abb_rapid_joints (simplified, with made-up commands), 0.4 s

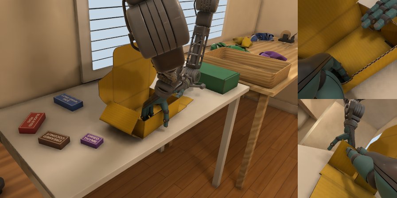R joints 19 37 -114 58 18 57 -3, 89 -145 731, -2 61 -79, -4 79 61, 31, tips 55 104 74, 31 147 90, 4 153 102, -16 143 99. L joints -43 14 -49 96 131 53 -104, 11 33 763, -30 -2 -95, -95 -5 30, 36, tips 15 -20 125, 21 -70 124, 4 -73 124, -12 -75 121. Torso joints 636. Base. Camera -450 680 1271, 56 -69 -46, -77 -64 4
T_ROB_R: MoveAbsJ [18.8,37.4,-114.2,58.4,18.3,57.3,-2.9], v10, fine, tool0;
T_ROB_R: g_MoveTo 31.4;
T_ROB_R: Set_thumb [55.2,103.8,74.0];
T_ROB_R: Set_index [31.2,147.0,90.4];
T_ROB_R: Set_middle [4.3,153.5,102.3];
T_ROB_R: Set_ring [-16.3,142.9,99.4];
T_ROB_L: MoveAbsJ [-42.8,14.1,-48.6,96.2,131.1,52.7,-104.4], v10, fine, tool0;
T_ROB_L: g_MoveTo 36.1;
T_ROB_L: Set_thumb [14.9,-20.4,124.6];
T_ROB_L: Set_index [20.5,-70.1,124.1];
T_ROB_L: Set_middle [4.5,-72.9,124.1];
T_ROB_L: Set_ring [-12.4,-74.9,121.1];
Set_torso [636.2];
Set_base [0.0,0.0,0.0];

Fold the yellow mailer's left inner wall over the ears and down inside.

T_ROB_R: MoveAbsJ [18.9,37.5,-114.3,58.7,18.3,55.3,-3.0], v20, fine, tool0;
T_ROB_R: g_MoveTo 27.7;
T_ROB_R: Set_thumb [54.9,104.0,74.1];
T_ROB_R: Set_index [29.6,139.4,100.6];
T_ROB_R: Set_middle [4.4,153.4,102.4];
T_ROB_R: Set_ring [-20.1,136.0,106.3];
T_ROB_L: MoveAbsJ [-50.9,21.0,-51.8,109.3,118.4,55.0,-99.5], v200, fine, tool0;
T_ROB_L: g_MoveTo 85.6;
T_ROB_L: Set_thumb [14.9,4.8,124.8];
T_ROB_L: Set_index [21.4,-101.0,125.3];
T_ROB_L: Set_middle [3.7,-101.0,125.3];
T_ROB_L: Set_ring [-12.4,-99.2,121.4];
Set_torso [635.4];
Set_base [0.0,0.2,0.0];
